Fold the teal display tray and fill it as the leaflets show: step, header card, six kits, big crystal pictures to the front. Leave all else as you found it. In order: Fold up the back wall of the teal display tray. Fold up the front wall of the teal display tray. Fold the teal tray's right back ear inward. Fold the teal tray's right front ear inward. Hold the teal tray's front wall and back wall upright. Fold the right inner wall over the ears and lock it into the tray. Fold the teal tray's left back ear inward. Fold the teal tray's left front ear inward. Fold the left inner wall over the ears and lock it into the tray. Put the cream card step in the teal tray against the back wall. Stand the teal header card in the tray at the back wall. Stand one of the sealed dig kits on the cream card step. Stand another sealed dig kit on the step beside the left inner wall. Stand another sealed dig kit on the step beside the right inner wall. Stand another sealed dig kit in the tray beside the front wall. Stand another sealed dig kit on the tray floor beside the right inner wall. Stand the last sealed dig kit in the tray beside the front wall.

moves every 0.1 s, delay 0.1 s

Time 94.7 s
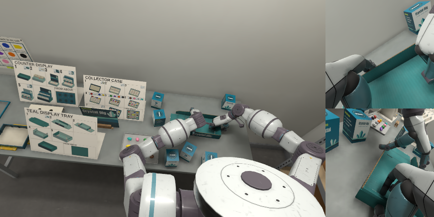C555 R629811428512599493401513510015t525533633i526582638m509555581e696713341 L584808439501600502494502400119t518545629i531347642m506348650e484763352

R492500502500500502500t500500499i500499499
R493499501500500502500t500501498i500499499
R493497501500500503500t500498499i500502499
R494495501500500505500t499495499i499508498m500499504
R495491501500500507500t499492503i498512498m500500507
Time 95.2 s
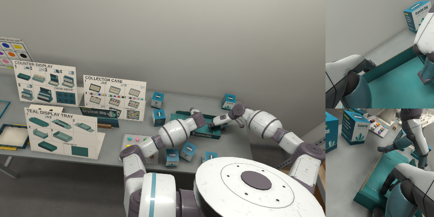C555 R627811429507600494401508510023t525526635i526585637m508555582e696714340 L584808439501600502494502400119t518545629i532347642m506348650e484763352

R498488501500500510500t496491507i497514503m500500508
R501487501501500513500t497493507i499506504m500500507
R504491501501500515500t497496505i499500503e507508488
R504495502501500513500t496499503i500497501
R502499502500500508500t498501501m500500501
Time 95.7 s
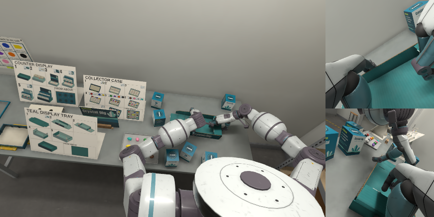C555 R626805429487599496401487510041t522514643i523597640m508554592e698717335 L584808439501600502494502400119t518545630i532347642m506348650e484763352

Rt496502500
Rt498503500
Rt500504499
Rt501504499
R501501501500500501500t502503499i501497495
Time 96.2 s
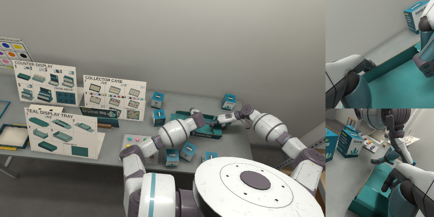C555 R626805429482598497402483510039t520515644i523596640m508554592e698719334 L584808439501600502494502400119t518545630i532347642m506348650e484764352

R502502501500500503500t502502499i501493495
R503503500500500503500i501495497
R503503500500500502500i501496499
R503502501500500500500i500495500
R502503501500500496500t502508499i501496499m500500499
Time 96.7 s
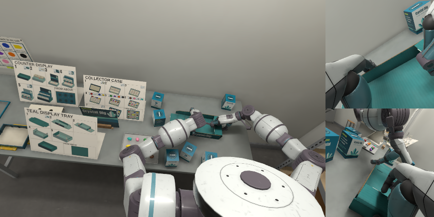C555 R627806429479598497403479510035t521516643i525589635m508554592e698720333 L584808439501600502494502400119t518545630i532347642m506348650e484764352

R501504501499500493500t502517497i501491497m500500497
R500505501499500490500t503526494i503485493m500500496
R500505501499500490500t503527493i503482492m500500496
Rt503525492i503480491m500500496
Rt503523488m500500496
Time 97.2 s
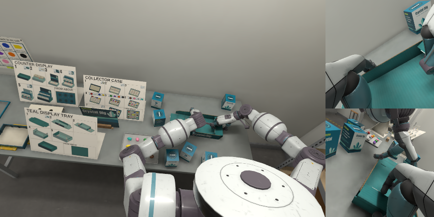C555 R629808429492600495401493511025t522524641i525585635m508554588e698717335 L584808439501600502494502400119t518545630i532347642m506348650e484764352

Rm500500496
Rt503522490m500500496
hold
R499500500500500497500i503482493m500500496
R498500500499500493500
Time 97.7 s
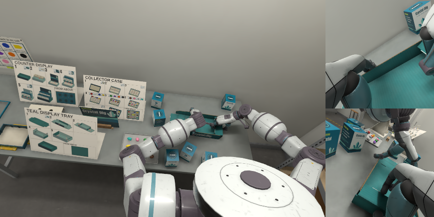C555 R628808429492600496401492511024t523524638i526584634m509554582e698717336 L584808439501600502493502400119t518545629i532347642m506348650e484764352

R498502500499500489500
R499505501499499486500t502522493m500502498e495485514
R500508501499499484500
R500509501498500483500
R502511500498500483500t502525491i502486497
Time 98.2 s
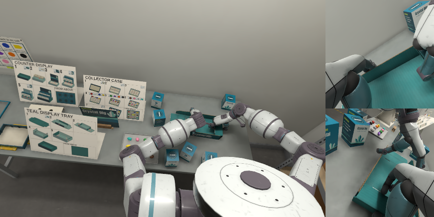C555 R628809429509599494401510510027t523521639i527581630m508556578e697713340 L584808439501600502493502400119t518545630i532347642m506348650e484764352

R503512500499499483500
R503511500499499487500i501488500
R499505501500500493500t503523489i503485496
Rt502519492i502489497
Rt502515494i501492498
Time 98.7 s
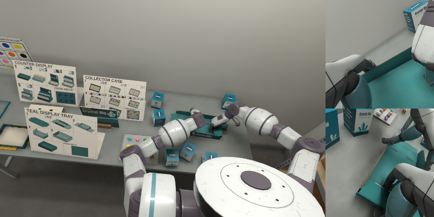C555 R631812428529595492405529510013t524531634i528572632m508557579e693710345 L585808439501600502493502400119t518545630i532347642m506348650e484764352

Rt501509497i500498499
Rt501504498i500500499
Rt501508496i501496497
R497502501i501493496
Rt501510495i501491495
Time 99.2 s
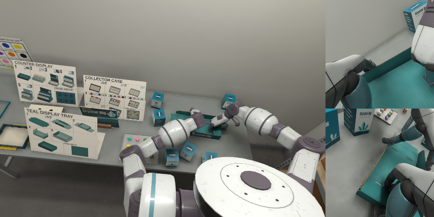C555 R630812428529595492405530510012t525533633i527575634m508557580e693709346 L584808439501600502493502400119t518545630i532347642m506348650e484764352

R499501500t501510495i501490495
Ri501491495
hold
R497500501
Rt501508496i502493496
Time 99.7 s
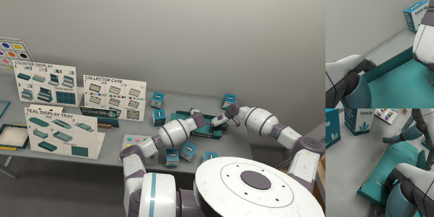C555 R631812428529595492405530510011t525534633i527574634m509557579e693709345 L585808439501600502493502400119t518545630i532347642m506348650e484764352

Rt501507496
Ri501494496
Rt500506496
R497500501499500502500t501509495i501492495m500499500
R498498501499500506500t501514493i502487492
R499497501500501510500t502515493i503486492m500499499
R500495501500501514500
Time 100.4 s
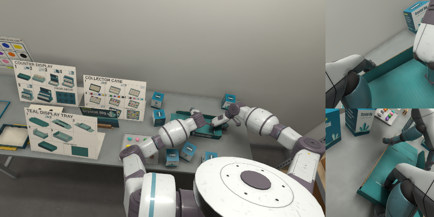C555 R631812428527596492404527509011t525535633i527575634m508557580e694710345 L584808439501600502493502400119t518545630i532347642m506348650e484764352

R501494501500501515500
R501493501500501516500e509507486
R502494501500501516500
R502494501500501516500
R502495501500501515500
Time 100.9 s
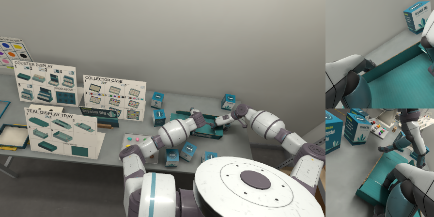C555 R631810428503600495401504510011t526534634i528575634m508557580e698714338 L584807439501600502493502400119t518545629i532347642m506348650e483764352

R500496501499501510500
hold
Rt500517491
hold
hold
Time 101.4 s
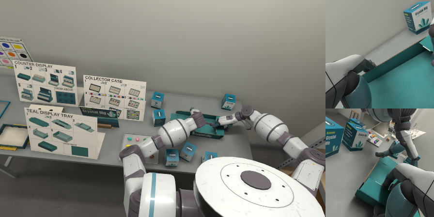C555 R631809428490599497401491510011t526534634i528575634m508557580e699717334 L584807439501600502493502400119t517545629i532347642m506348650e483764352

hold
hold
hold
R496498499499502500500t501512495i501490495
R494498497499504500500t500504499i500497499m500500499
R493498497498504499500t500499500i500499500m500500501
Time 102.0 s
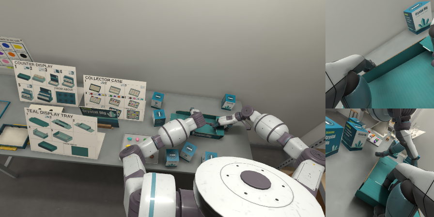C555 R631809428491600497401491512012t525533635i528575635m508557580e700717334 L584807439501600502493502400119t517545629i532347642m506348650e483764352

R493499499498502498500i500500499m500500501
R493498501t501501498m500499500
R494499501t501501497i501499498m500500499
R494499501t501500497i500501498
R494499501t501497496i499508498m500498503
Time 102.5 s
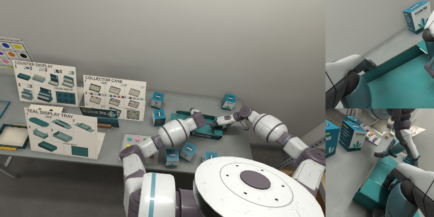C555 R628809427493600496401493514019t525528637i528578636m508557581e700716334 L584808439501600502493502400119t517545629i533347642m506348650e483764352

R494498501t500495495i498513498m500499506
R494498501t499492501i497517498m501496509
R495499501499500501500t498490509i495517504m501498509
R496499502499500502500t496496508i495512504m500500507
R498497502500500504500t498500505i499501505m500501506
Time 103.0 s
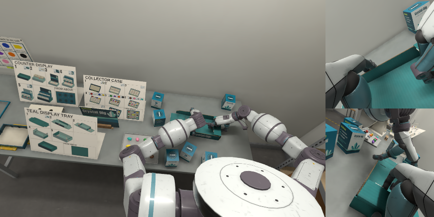C555 R625807427492600496401492514039t524517640i523600638m509553591e699717335 L584808439501600502493502400119t518545629i533347642m506348650e484764352

R499494502500500507500i500495502
R502492501501500512500t501502501m499500500e504507491
R504492502501500517500t498503501m500500498e503512488
R505494501502500519500t498503500i500499500m500500498e502516487
R505495501502500518500t499503500
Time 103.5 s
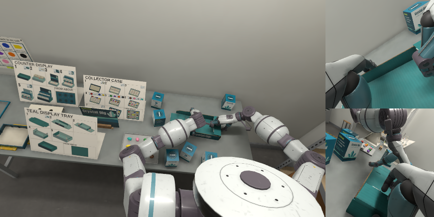C555 R625804428473596498405473514039t522516643i523597641m508554594e700720331 L584808439501600502493502400119t518545629i533347642m506348650e484764352

R505496501502500518500t499504499
R505497501501500517500t500504499
R503500501501500511500t500504499
hold
Rt501503499
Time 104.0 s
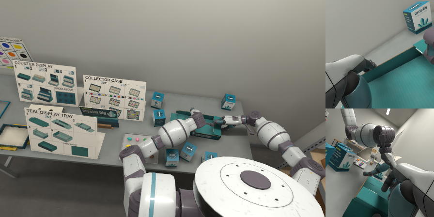C555 R626801427450586502414450512037t521518643i523596641m509554593e699728326 L585808439501600502493502400119t518545629i533347642m506348650e483764352

hold
hold
R501504498499502500500t501501500i501496495
R502507496499503500500t501500500i502493495
R502507496i502491496
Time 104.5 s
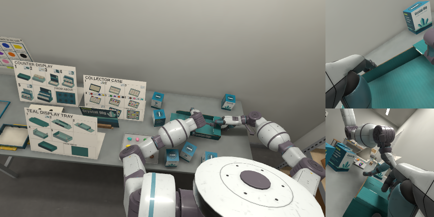C555 R626802427450587502414450514035t522519642i524594638m509554593e699729326 L585808439501600502493502400119t518545629i533347642m506348650e484764352

R501504499i501490499
R501503501499500499500t501507499i500499500m500500498
R501504501499500497500t502516497i501495498m500499496
R500504501499500495500t502525494i502490495
R499503501499500492500t502523493i502486494m500500496
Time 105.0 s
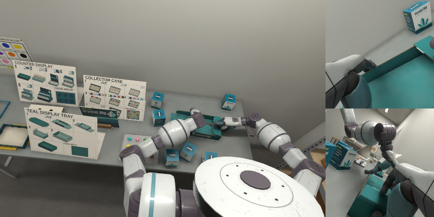C555 R627804426452588502413452515023t523526641i526584634m509554591e700729325 L585808439501600502493502400119t518545629i533347642m506348650e484764352

R497503502498500488500t502517494i502488495m500500496
R494503502498500484500t503513488i501495499m500500496e504479511
R493504501498500482500t502509490i500500502m500500496e502476514
R494504501498499481500t502510492i500499503m500500496
R495505501497499480500t501511496i500498502m500501497
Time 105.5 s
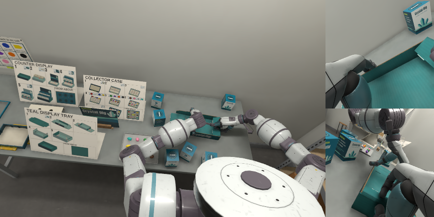C555 R628806426475597499405475517007t524535633i528572630m509554584e702721328 L584808439501600502493502400119t518545629i532347642m506348650e484764352

R496506501497500480500t500508498i500496501m500501497
R496508501497500480500t500505500i500499501m500501497
R496510501497500480500t500502500i500501501
R497511501497499482500t500501500i499503501m500501498e489485522
R498512501498500484500t500500501i499503502m500501500
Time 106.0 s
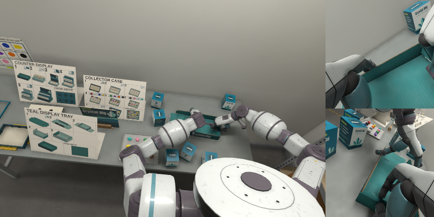C555 R629808426508599492402509517005t524537633i528571632m509555580e700712336 L584808439501600502493502400119t518545630i532347642m506348650e484763352

R498511501498500485500i499503502m500500502
R499509501498500487500m500499504
R499506501499500491500t500500499i500502501m500499505
Rm500499505
R500502501m500500504
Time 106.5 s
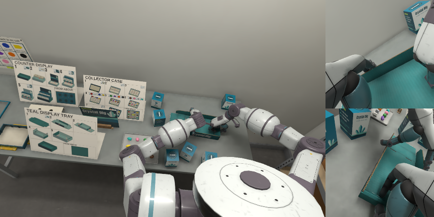C555 R629811425528595489406529516009t524535634i527575634m509555584e695707344 L584808439501600502493502400119t518545630i532346642m506348650e483764352

Ri500501501m500500504
Rm500500503
Rt500504499i501495498
R501502501t501511496i502488494m500500499
Rt501518493i503483490m500500496
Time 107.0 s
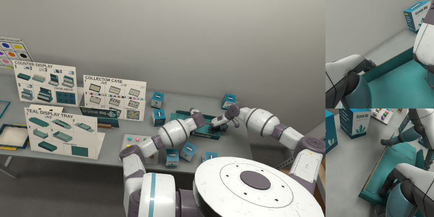C555 R630811425528595489406530516008t524535633i527574634m509554589e695707344 L584808439501600502493502400119t518545630i532346642m506348650e483764352

R502502501
Rt502518493i503486493m500500496
R502501501500500501500t502518493m500500496
R502501501500500504500t502519493i503484492
R503500501500500507500i503483490m500500496
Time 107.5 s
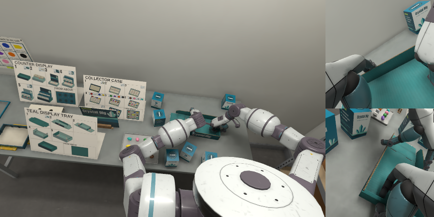C555 R630811425527596490405528516003t524539633i528570632m509555583e696707344 L584808439501600502493502400119t518545630i532347642m506348650e484764352

R504499501501500510500
R504499500501500512500i503482488m500501498
R504499500502500513500
R504497500502500514500
R504497501502500515500
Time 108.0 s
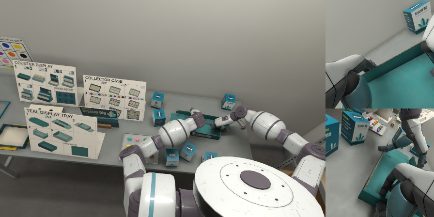C555 R630810425507599493402509516001t523541634i528569633m509555579e699711337 L585808439501600502493502400119t519545630i533347642m506348650e484764352

R504497501502501515500e506510486
R503498501501501511500t503515494i504482487m500500499
R502498501501500506500t503518493i505480485
R501499501500500502500
hold
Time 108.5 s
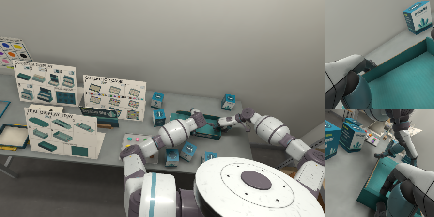C555 R631809425489599496402490517000t523542634i528568634m509555578e701716332 L585808439501600502493502400119t520545630i533347642m506348650e484763352

hold
L499508500t501496503i499504502
Rt503518493i505479484 L500505499500500500500t500499501i500501501
L499500496t499500500i500499500
L499493493t499500500m500499499
